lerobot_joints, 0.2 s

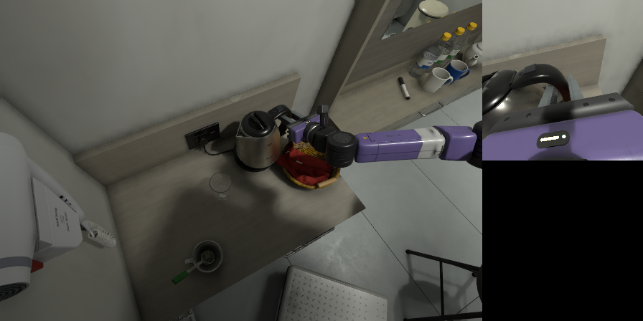R joints 4 59 -110 103 -12 -59 -93, 729 509 152, 62 66 -42, 73 -69 1, 25. Torso joints 497. Camera 170 497 806, 46 13 -88, 31 -95 2
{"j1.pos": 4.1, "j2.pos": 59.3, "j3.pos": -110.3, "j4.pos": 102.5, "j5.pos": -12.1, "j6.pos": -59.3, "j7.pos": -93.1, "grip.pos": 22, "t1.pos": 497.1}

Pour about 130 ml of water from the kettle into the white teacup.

{"j1.pos": 5.1, "j2.pos": 59.3, "j3.pos": -109.6, "j4.pos": 103.7, "j5.pos": -11.1, "j6.pos": -58.4, "j7.pos": -92.2, "grip.pos": 0, "t1.pos": 497.6}
